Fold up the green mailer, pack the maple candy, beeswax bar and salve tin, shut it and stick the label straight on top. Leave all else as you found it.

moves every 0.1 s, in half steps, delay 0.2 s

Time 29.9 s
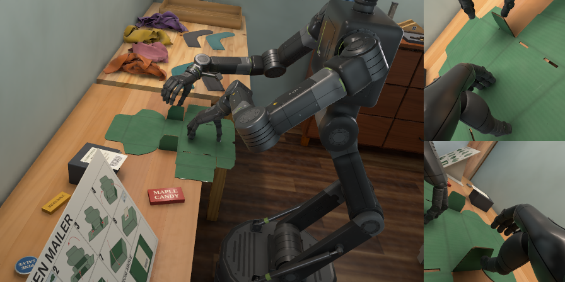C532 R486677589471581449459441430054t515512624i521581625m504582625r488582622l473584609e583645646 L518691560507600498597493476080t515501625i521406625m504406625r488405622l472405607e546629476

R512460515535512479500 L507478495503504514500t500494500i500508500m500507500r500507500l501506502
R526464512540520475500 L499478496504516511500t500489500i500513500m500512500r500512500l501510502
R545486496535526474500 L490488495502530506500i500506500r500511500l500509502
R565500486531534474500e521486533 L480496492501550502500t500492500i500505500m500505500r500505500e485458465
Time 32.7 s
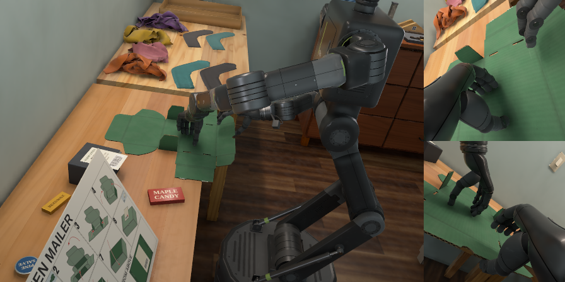C532 R537685573445583506418444510060t514507624i521581625m504582625r488582622l473584609e635660628 L506691557500600500528500404055t515489625i521419626m504419625r488418622l472416610e534602473

R458466503t501510500e461506493 Lm499498500
R454474502t502510499e459506492 Lt499495499
R449482502t502511499e458506490 Lm500499500
R447492501t503511499e457506488
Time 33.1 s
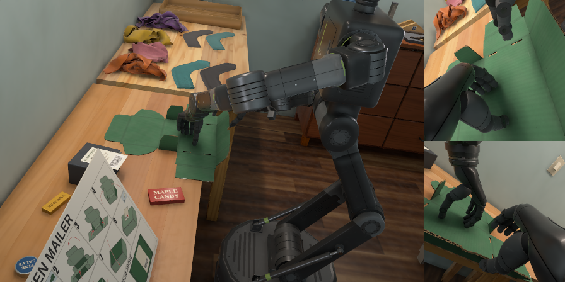C532 R532678573445583506418444510059t514508625i521581625m504582625r488582622l473584609e629662627 L506691557500600500528500404055t515488625i521418626m504418625r488418622l472416610e534602473

R445500501t503510499e458504490 Li500501500
R448508502t503509499e463502492
R455514504e470500494 Li500502500m501500501
R465518504e479500495
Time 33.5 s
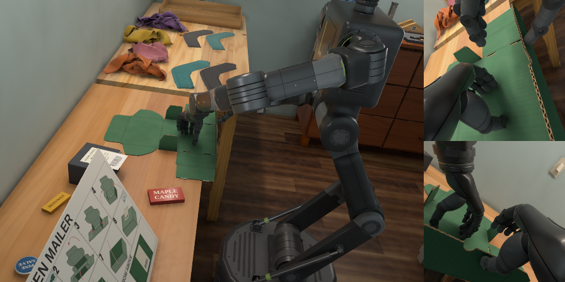C532 R521675573445583506418444510054t514512624i521581625m504582625r488582622l473584609e621663625 L506691557500600501528501404055t515487624i521417626m503417625r488418622l472416610e534602472

R475518503t502507500e486500497 Li500503499m501501500
R485514501t501506500e491500499
hold
R494504502t501503500 Lt499496501i500499501
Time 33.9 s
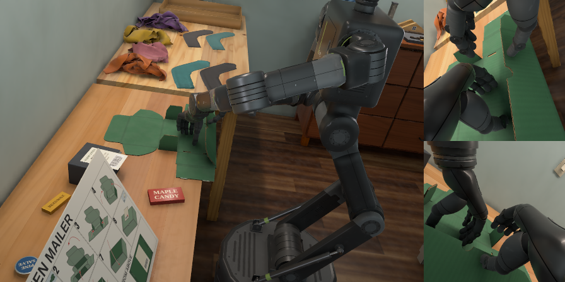C532 R515677573445583506417445510052t516515624i521581625m504582625r488582622l473584609e616663624 L506691557499600501528501404055t515488624i521418625m504418625r488418622l472416610e534602472

R497504503 Li500499501m500501501
Rt501502501 Lt500496501
Rt500502501 Li500499500m500501501
Rt500501501
Rt500501500
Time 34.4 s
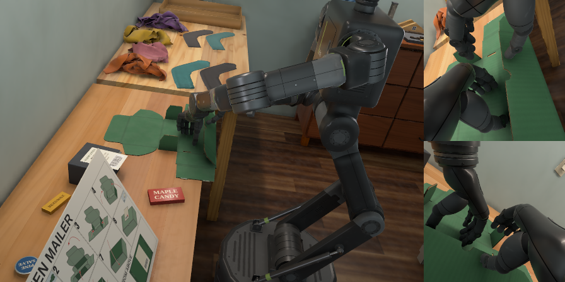C532 R514678573445583506418444510051t516515625i521581625m504582625r488582622l473584609e616663624 L506691557500600500528500404053t515487625i521419626m504418625r488418622l472416610e534602473

Rt500499500
Lm500501500
Rt499498499 Lt500496499
R505502502
R524490502t499498499
R545484500t499498500
R555486499t499498500
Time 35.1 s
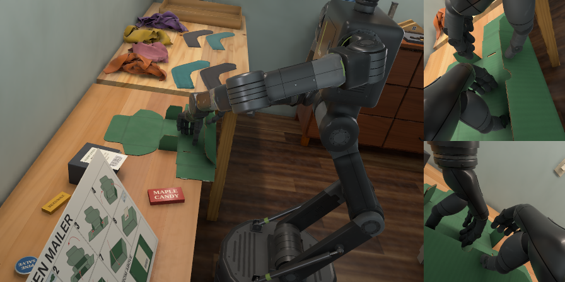C532 R514677573445583506418444510052t516514624i521581625m504582625r488582622l473584609e616663624 L506691558500600500528500404054t515488624i521419625m504419625r488418622l472416610e534602473

R559496499 Lt501496500
R559508499t500499500
R549514499e538494511
R527510498
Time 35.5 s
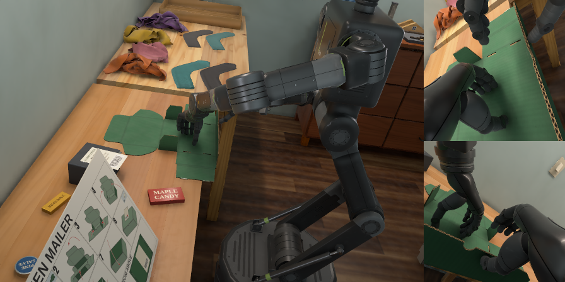C532 R526675573445583506418444510055t515512624i521581625m504582625r488582622l473584609e624662625 L506691558500600501528501404054t515488624i521419625m504419625r488418622l472416610e534602472

hold
hold
R498500501 Lt501496501
Rt500501500
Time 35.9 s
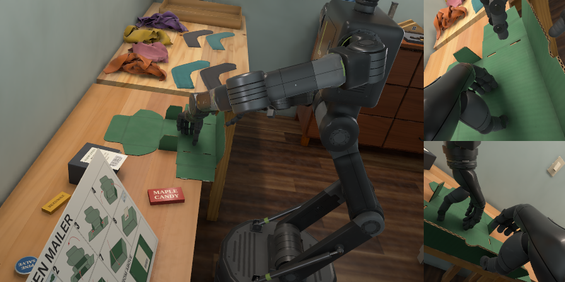C532 R531676573445583506418444510055t515512624i521581625m504582625r488582622l473584609e629662627 L506691558500600501528501404054t515488624i521419625m504419625r488418622l472416610e534602472

hold
R496500501
R496502501 Lt501496500
hold
hold
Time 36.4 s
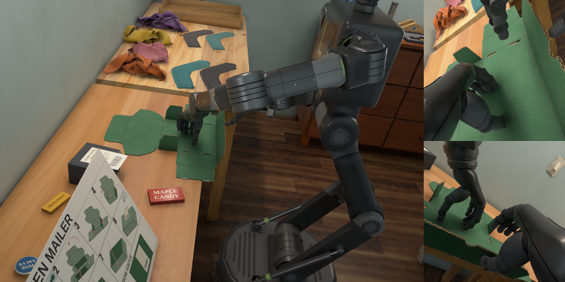C532 R531676573445583506418444510054t515512624i521581625m504582625r488582622l473584609e629662627 L506691558500600500528500404054t515488625i521419625m504419625r488418622l472416610e534602473

R499500503
hold
R501498502
R526490518500492494500
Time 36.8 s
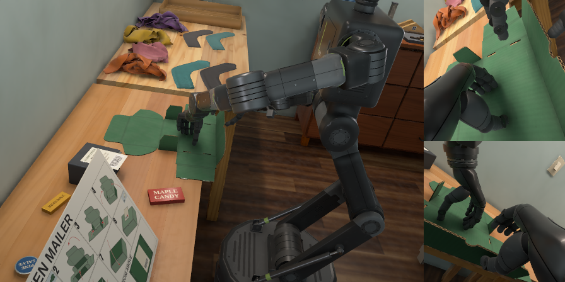C532 R531677573445583506418444510054t515513624i521581625m504582625r488582622l473584609e629662627 L506691558500600500528500404054t515488625i521419625m504419625r488418622l472416610e534602473

R562478541501484485500
R573478564499478479500e536454613
R561484573498476477500 Lt501496499
R538500590501476478500
